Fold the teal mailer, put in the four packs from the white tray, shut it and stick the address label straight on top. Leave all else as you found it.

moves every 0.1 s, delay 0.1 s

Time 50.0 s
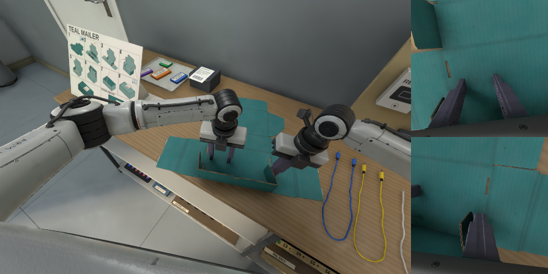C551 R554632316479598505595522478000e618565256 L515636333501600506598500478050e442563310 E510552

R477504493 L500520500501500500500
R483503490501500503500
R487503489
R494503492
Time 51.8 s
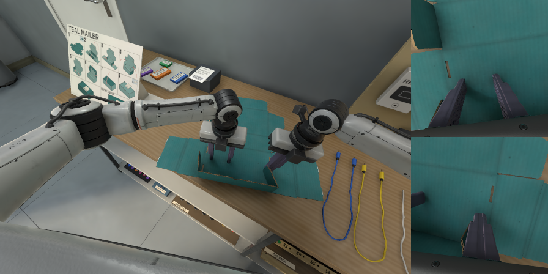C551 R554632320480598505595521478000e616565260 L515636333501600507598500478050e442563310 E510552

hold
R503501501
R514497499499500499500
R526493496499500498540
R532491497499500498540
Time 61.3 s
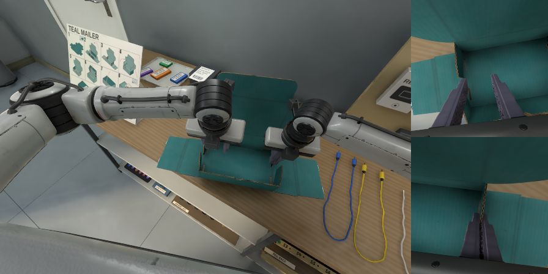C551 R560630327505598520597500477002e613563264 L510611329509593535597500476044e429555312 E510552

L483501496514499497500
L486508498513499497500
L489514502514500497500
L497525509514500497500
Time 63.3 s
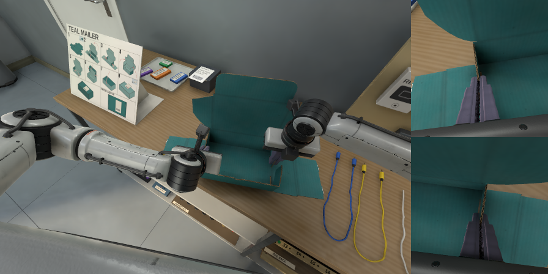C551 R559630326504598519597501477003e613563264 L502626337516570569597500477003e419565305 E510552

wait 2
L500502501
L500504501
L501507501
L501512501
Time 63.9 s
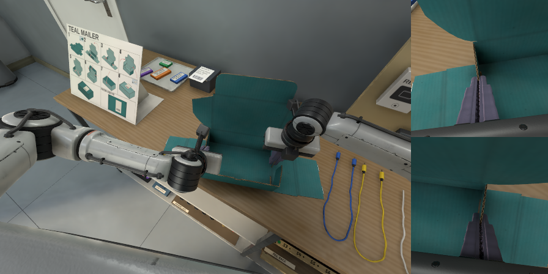C551 R560630326504598519597500477002e613563264 L502627337516570569597500477002e419566305 E510552

L500519502e499504498
L500529503e501508497
L500536503e501512495
L499530501499502500500e498510494
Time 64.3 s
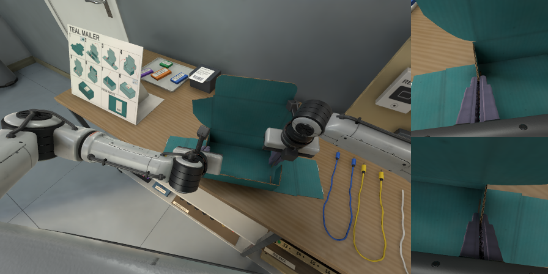C551 R560631327504598519597500477002e613563265 L503629339516570570597500478002e420566306 E510552

hold
hold
hold
hold
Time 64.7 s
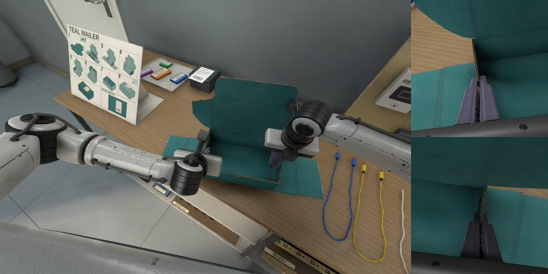C551 R560631327504598518597500477002e613563265 L503631339517569571597500477003e420568305 E510552

R500502503499500500500
hold
L498521497
hold
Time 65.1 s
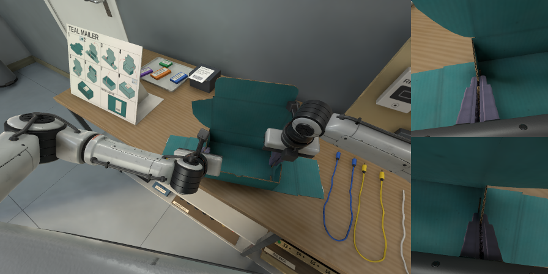C551 R560631326504598518597500476002e613563264 L503631339517569570597500477003e420567305 E510552

R500501502
R500501502500500500500
hold
hold
R500501501
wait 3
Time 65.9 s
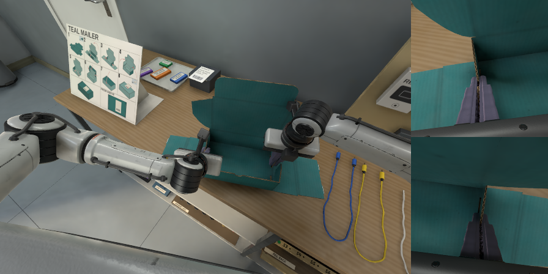C551 R560631326504598518597500476002e613563264 L503631339517570570597500477003e420567304 E510552

hold
R500501501500500500516
hold
hold
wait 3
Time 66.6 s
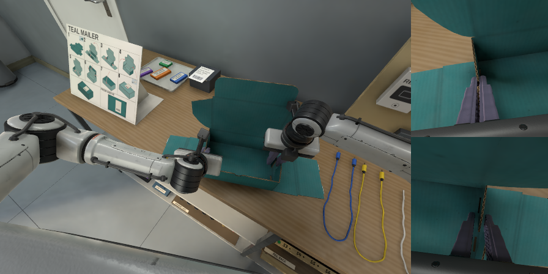C551 R560631326504598518597500476018e613563264 L503632339517570570597500477003e420567305 E510552

R500500502498499501500 L498517496
R502497503496499501500 L498513496
R503488505 L498509496
R503474505 L498504496
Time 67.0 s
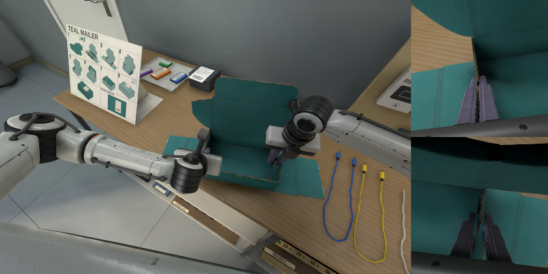C551 R560630326503599515597500477018e612562264 L503631339517570569597500477002e420567304 E510552

R503462502503500501500 L498502496
R502456495507500502500
R508463489511501504482
R519481486513501506500
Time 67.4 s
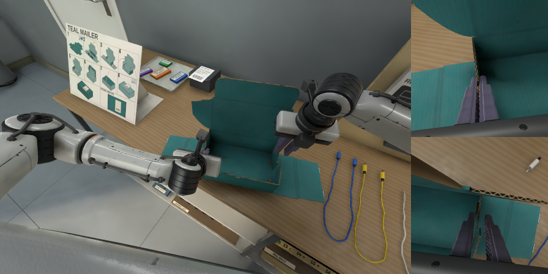C551 R561613325501597522597504477018e616557263 L503631338517570569597500476002e419567304 E510552

R531496483514502507500
R540501480514502507500
R544501478513502507500
R543501479513502507500
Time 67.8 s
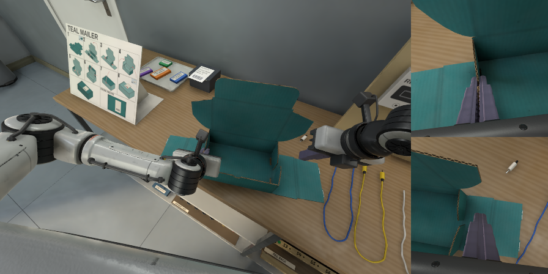C551 R576610317493590543595519477000e631553239 L503631338517570569597500476002e419567304 E510552

R539502482511501508500 L500502499499500499500
R535505486507500511500 L500502499498500496500
R533509490504500513500 L499502500497500493500
R532513493503500513500 L498502500497500492500
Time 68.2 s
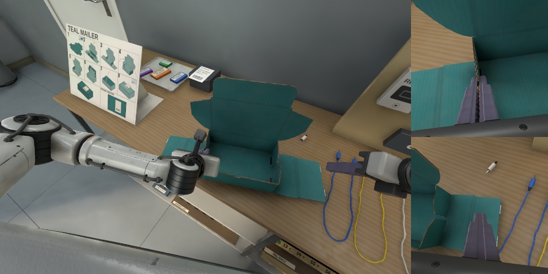C551 R592612310481582555591535479000e637538210 L502631338520570569597496476002e417567303 E510552

R527516495503500513500 L498502500497500492500
R521517498503500512500 L498502500497500493500
R514517499503501512500 L499501500498500494500
R506519500503500512500
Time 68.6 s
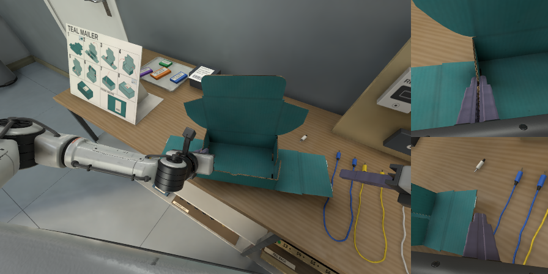C551 R603618308467574558583553481000e636532203 L502631338528569567596485476002e411567300 E510552

R502521500502500511500
R499522500502500511500
R493520501503500511500
R480516505503500510500
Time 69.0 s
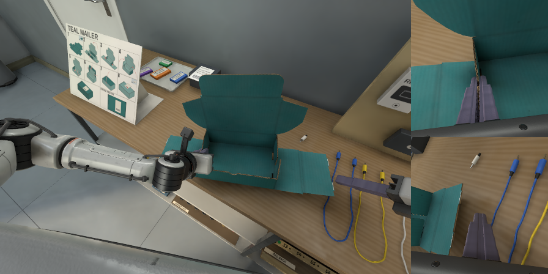C551 R604627308455565561572567483000e636537206 L502631338529569566596483476002e409567300 E510552

R469512508502500507500
R462507509
R460502508500500501540
R462498508500500500540
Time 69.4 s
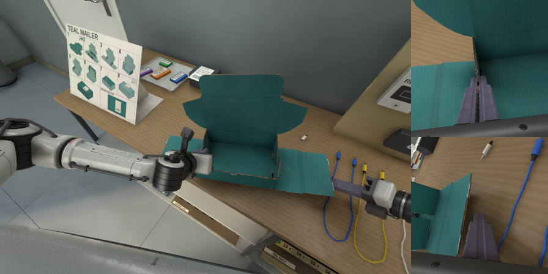C551 R590632311449559563566573484000e636544211 L502631338529569566596483476002e409567300 E510552

R467492508500500500540 L500501500499500501500
R472486507500500500540 L501502500500500505500
R478483505500500500528 L502502500501500509500e518499509
R480481504e501492506 L502503500501499510500
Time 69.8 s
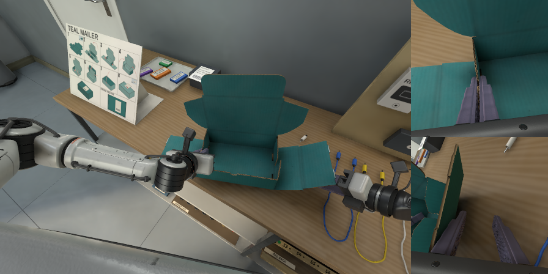C551 R577628314450559563566573484059e636545215 L502631338526569567596487476003e411567300 E510552

R482481504e501491507 L502503500501499510500
R482480504e502490508 L499503500501499509500
R483479504e502493506 L499502500500500507500
R482483504500500500500e500498505
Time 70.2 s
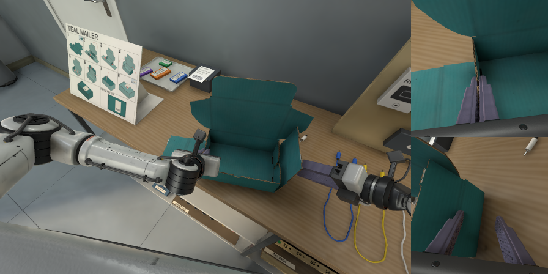C551 R569620316450560563567573484060e637541218 L503631337519570569597497476003e417567303 E510552

R481489503499500497496e499503508
R480494504498500494500
R478499505498500492500
R477506505498499489500
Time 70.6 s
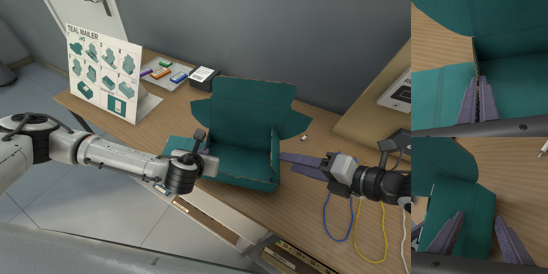C551 R562615318454564562572568483056e636541221 L502631338520570569597498475002e417567303 E510552

R479510504497499486500
R484510503496499484500 L504502499
R491510502496500483500
R496514501496500482500
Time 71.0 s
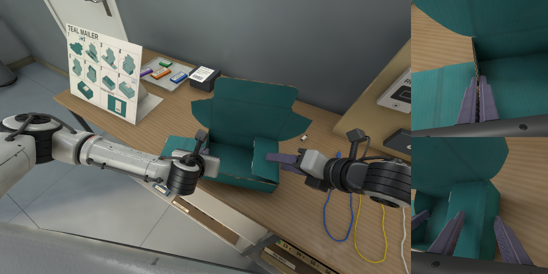C551 R555618319469575558585550480055e634547234 L502631338518570569597500475002e418567304 E510552

R498519500495500482500
R499522500495500483500
R500523500495500482500e479510536
R501522499495500481500e476509537
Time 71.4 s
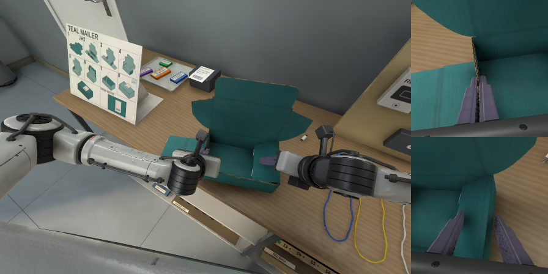C551 R554625320490583554594526478056e628552248 L502631338518570569597500476002e419567304 E510552

R504516498495500482500e478507531 L501502500499500500500
R512509496496500486500e488503516
R516503496497500491500e497497505
R511501498
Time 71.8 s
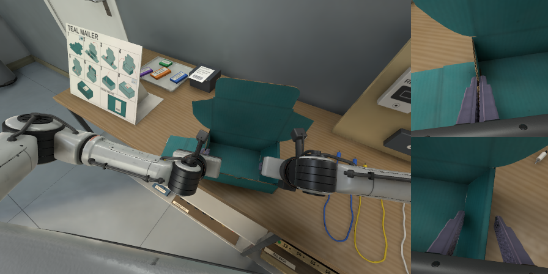C551 R557630319509586549597503478056e620554260 L503631337518570569597500476002e419567304 E510552

hold
hold
R501500500500500499460
R501500500500500499460
R500500500500500500460
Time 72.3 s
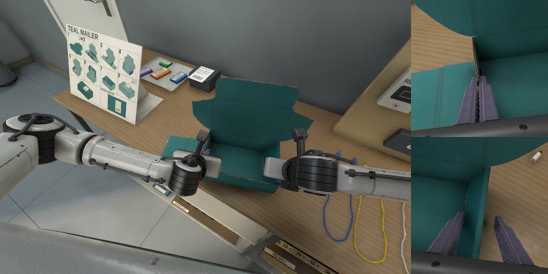C551 R559630318511587549597501477056e620554260 L503631338517570569597500476002e419568304 E510552

hold
R503501500499501499471
hold
L497502501499500501522
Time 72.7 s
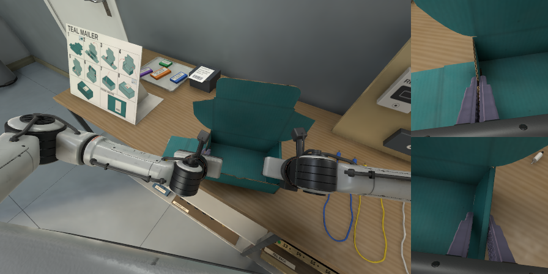C551 R558630319510587549597502477023e619554260 L503631337518570569597499476002e420568304 E510552

hold
L497502501
R500501500
R499502500500499499497 L500496499
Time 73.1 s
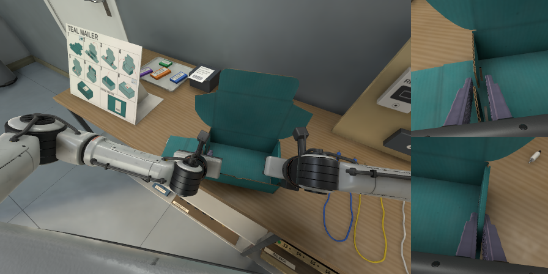C551 R559630318511587548597501477009e620554260 L503632337516570569597500476024e419568304 E510552

R499504500 L500490496498500500500
R500508500 L498483493497499500500
R500512500 L497476490496498501500
R500516500 L496473490495499501500e499484507
